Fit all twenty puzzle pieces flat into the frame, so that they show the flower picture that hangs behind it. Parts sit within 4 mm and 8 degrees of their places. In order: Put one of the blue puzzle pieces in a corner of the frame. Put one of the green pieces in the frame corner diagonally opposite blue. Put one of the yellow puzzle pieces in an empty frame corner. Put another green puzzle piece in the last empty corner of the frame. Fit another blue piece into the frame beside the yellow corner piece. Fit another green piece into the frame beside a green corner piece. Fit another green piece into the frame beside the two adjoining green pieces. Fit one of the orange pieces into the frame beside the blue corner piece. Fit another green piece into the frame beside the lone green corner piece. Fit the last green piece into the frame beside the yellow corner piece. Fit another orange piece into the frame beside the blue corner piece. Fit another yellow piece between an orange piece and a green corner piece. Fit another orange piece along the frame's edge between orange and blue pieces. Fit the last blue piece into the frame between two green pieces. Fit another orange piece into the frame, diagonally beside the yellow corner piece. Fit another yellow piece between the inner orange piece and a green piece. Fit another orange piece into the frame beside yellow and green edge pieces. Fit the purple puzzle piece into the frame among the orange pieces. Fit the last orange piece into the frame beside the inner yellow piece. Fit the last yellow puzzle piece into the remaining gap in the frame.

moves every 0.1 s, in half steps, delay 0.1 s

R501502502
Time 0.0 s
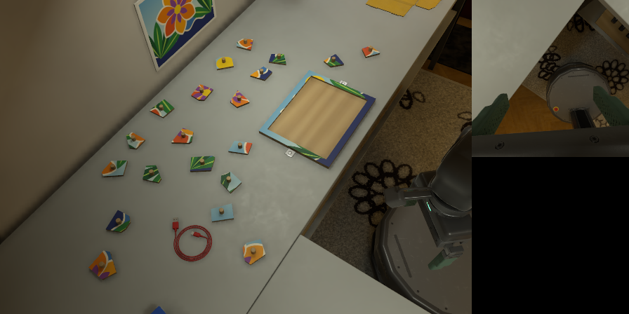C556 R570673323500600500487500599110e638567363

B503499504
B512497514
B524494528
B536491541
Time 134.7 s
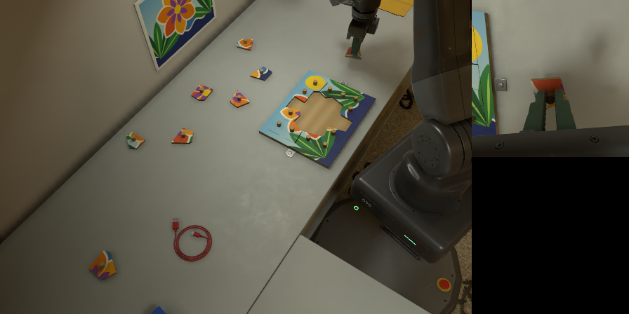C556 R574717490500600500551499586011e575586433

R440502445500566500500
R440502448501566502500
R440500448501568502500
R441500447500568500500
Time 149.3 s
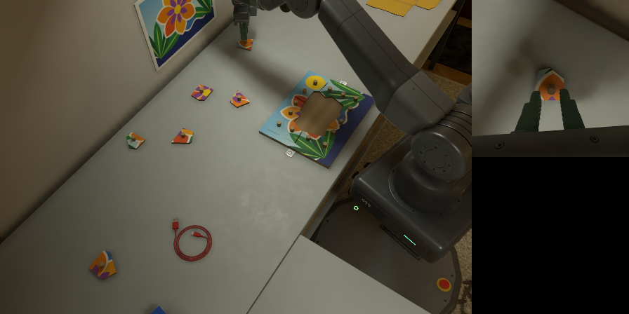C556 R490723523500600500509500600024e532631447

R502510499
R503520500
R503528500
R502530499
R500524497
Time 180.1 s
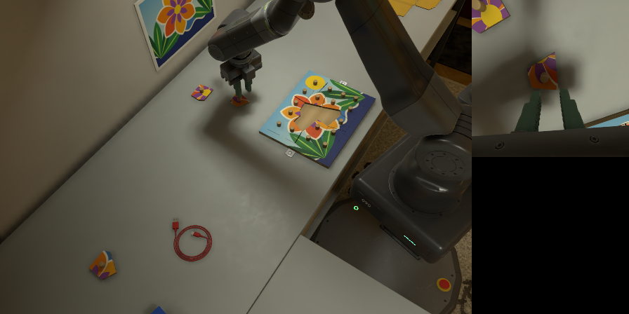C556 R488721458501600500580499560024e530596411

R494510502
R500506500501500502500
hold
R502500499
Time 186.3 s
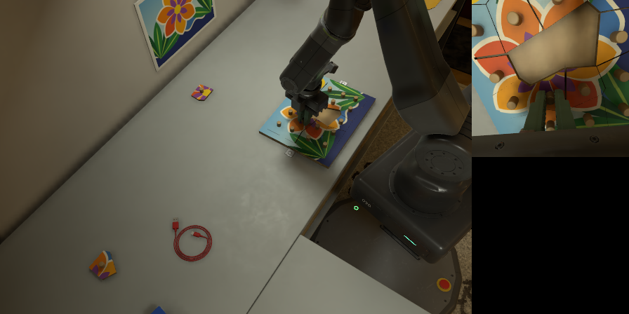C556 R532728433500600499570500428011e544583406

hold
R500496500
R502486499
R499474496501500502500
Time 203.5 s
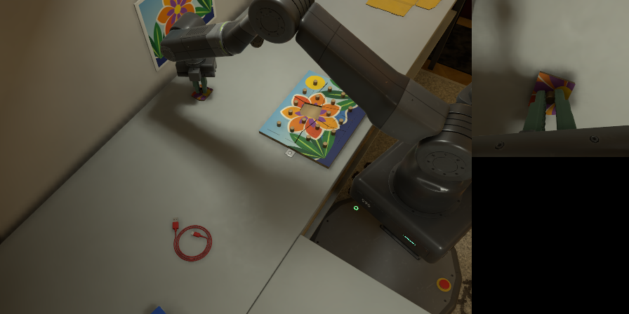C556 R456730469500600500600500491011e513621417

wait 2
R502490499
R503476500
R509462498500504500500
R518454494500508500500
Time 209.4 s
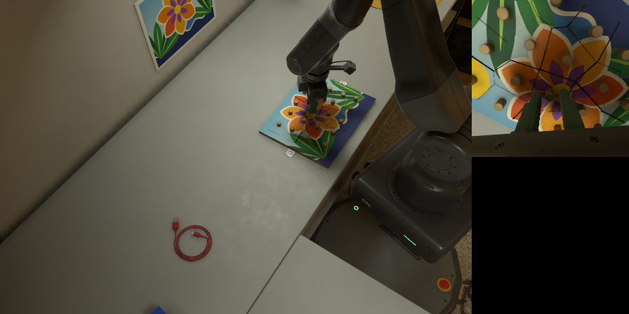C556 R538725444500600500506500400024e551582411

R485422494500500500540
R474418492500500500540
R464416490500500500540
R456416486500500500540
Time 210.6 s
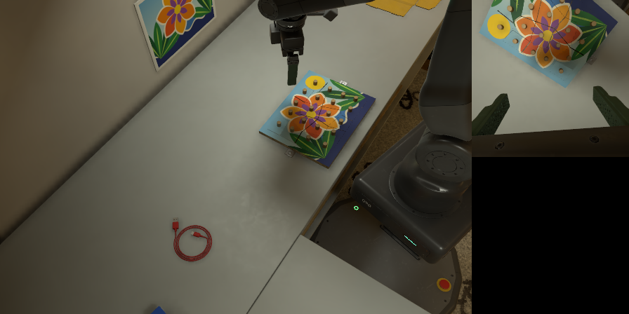C556 R519678439500600500506500400110e572566385

hold
hold
hold
hold
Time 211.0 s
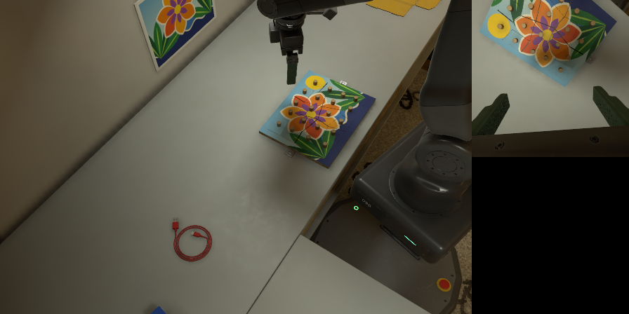C556 R519678438500600500506500400110e572566385

hold
hold
hold
hold
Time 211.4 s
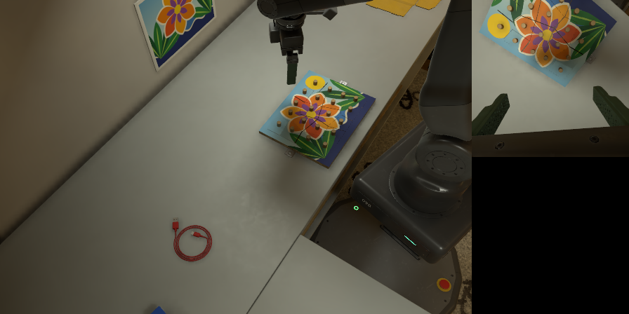C556 R519678438500600500506500400110e572566385

done
